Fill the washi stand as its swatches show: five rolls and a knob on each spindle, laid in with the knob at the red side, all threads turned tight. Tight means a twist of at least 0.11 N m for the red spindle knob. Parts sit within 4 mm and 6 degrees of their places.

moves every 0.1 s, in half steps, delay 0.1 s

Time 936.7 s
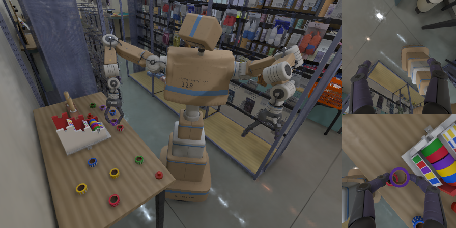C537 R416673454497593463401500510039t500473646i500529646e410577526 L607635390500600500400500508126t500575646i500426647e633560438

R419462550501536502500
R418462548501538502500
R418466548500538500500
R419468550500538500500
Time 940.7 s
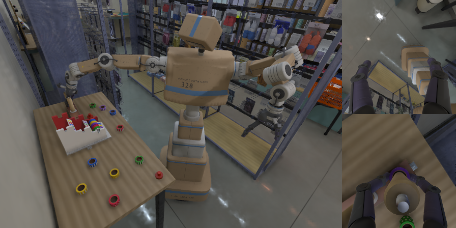C537 R321681508462593499498500600039t500473646i500529646e404602511 L608635390500600500400500508126t500575646i500426647e633561438

R505498503t500502500i500497500
R505496503t500499500i500501500
R505494503t500497500i500503500
R505490503t500495500i500505500
R505474503t500486500i500512500
R505454503t500489500i500508500
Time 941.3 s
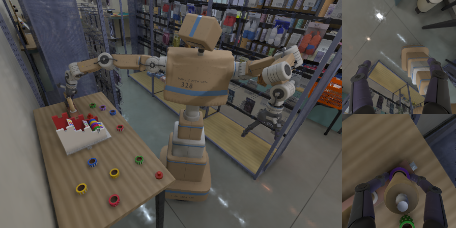C537 R321681508463593499498500600048t500468646i500533646e404601511 L607635390500600500400500508126t500575646i500426647e633561438

R505432503
R507412505
R511398504
R517400504500498503500
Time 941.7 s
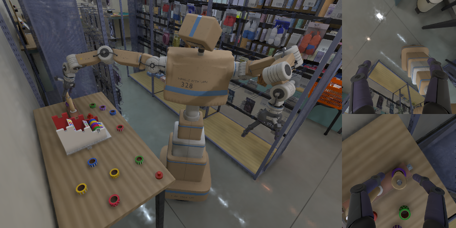C537 R321666509462593500498500600064t500459646i500540646e404592513 L607635390500600500400500508126t500575646i500426647e633561438

R532432507500494506500
R546474514498490507500
R553496516498490507500
R555504516499490508500
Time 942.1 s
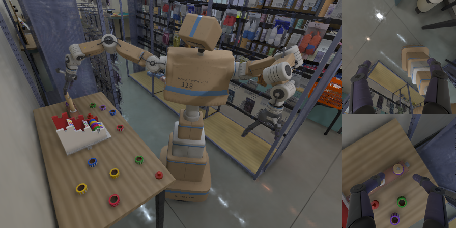C537 R328655510458591497493500600064t500459646i500540646e409578524 L608635390500600500400500508126t500575646i500426647e633561438

R568524519501486510500
R581546521499484511500
R589564522498484513500
R586568519495484512500e535518570
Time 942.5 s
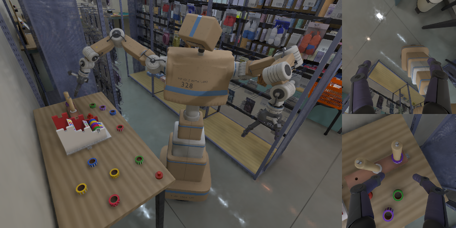C537 R342662514451587493484499599064t500459646i500540646e418573541 L607635390500600500400500508126t500575646i500426647e633561438

R578566518495484510500e529526559
R570564517496486508500
R549550511498490507500
R529536507498494504500
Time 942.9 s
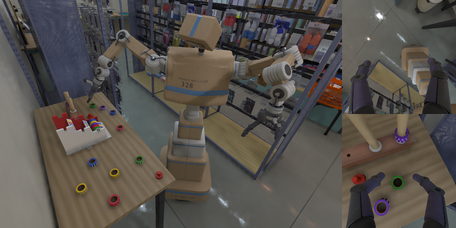C537 R357676517446583486474500597064t500459646i500540646e424577553 L607635390500600500400500508126t500575646i500426647e632561438

R514518504
R507506502
hold
hold
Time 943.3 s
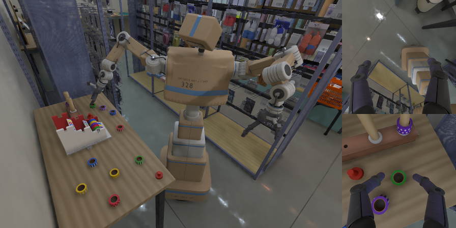C537 R359680517445582484472500596064t500459646i500540646e425580555 L607635390500600500400500508126t500575646i500426647e632561438

hold
hold
hold
R500498503
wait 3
R503508500t500505500i500495500
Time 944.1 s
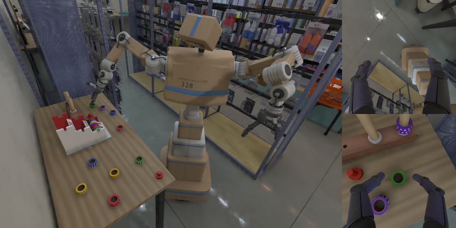C537 R359680517445582484472500596064t500459646i500540646e425580555 L607635390500600500400500508126t500575646i500426647e632561438

R503522500
R500534500t500505499i500495500
R500538503t500505500i500495500
R501530502t500505500i500495500e492528499
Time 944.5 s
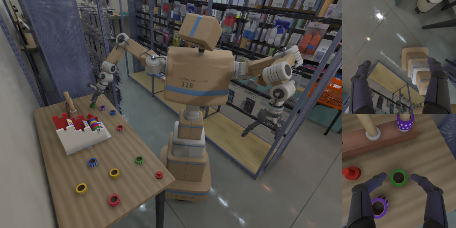C537 R359685517445582484473500596055t500464646i500535646e423583554 L607635390500600500400500508126t500575646i500426647e632561438

R503518500t500505500i500495500
Rt500505500i500495500
R503500503t500505500i500495500
Rt500505500i500495500
